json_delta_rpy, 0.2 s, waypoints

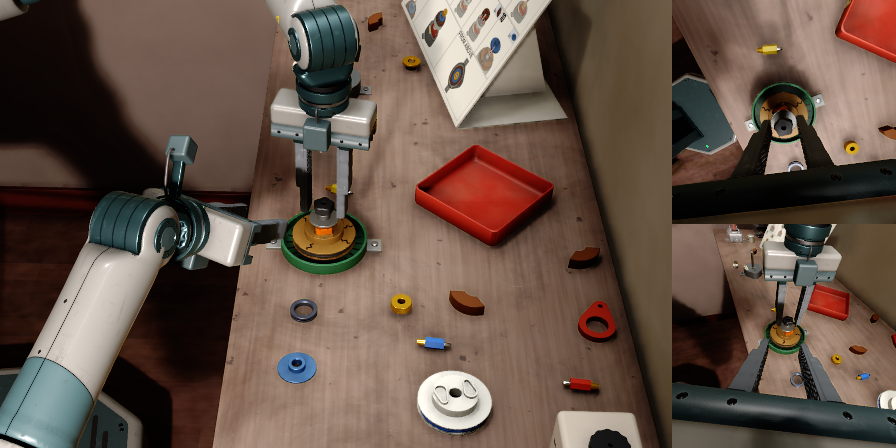R 519 -206 155, 47 67 -57, 82 -58 0, 46. L 612 -89 78, 0 0 -100, 94 -35 0, 39. Base. Camera 513 -1127 951, 8 75 -66, 99 -11 0

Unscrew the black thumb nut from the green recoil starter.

{"right": {"position": {"x": 0.1, "y": 0.1, "z": 0.0}}, "left": {"position": {"x": 0.1, "y": 0.2, "z": -0.4}, "rotation": {"roll": 0.0, "pitch": 0.1, "yaw": -36.8}}, "base": {"forward": 0.1, "left": 0.0, "turn_left": 0.0}}
